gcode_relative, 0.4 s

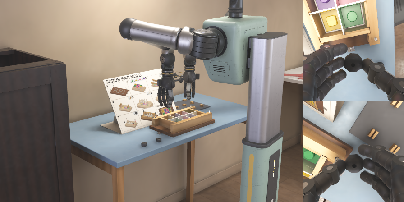R 467 -287 958, 1 0 -100, 46 -89 0, 23, tips 0 -20 145, 23 16 146, 0 21 147, -23 16 146. L 401 23 998, 0 1 -100, -89 45 0, 23, tips 0 21 145, 23 -18 146, 0 -20 147, -23 -17 147. Base. Camera -827 1748 1638, 59 -76 -28, -79 -61 -1

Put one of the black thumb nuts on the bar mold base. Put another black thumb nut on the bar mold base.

T1 G91 G1 X1.2 Y0.5 Z-0.5 A0.0 B0.0 C0.0 S7.8
T2 G91 G1 X1.2 Y0.5 Z-0.5 A0.0 B0.0 C0.0 S7.8
M100 (base) -48.8 27.0 0.0
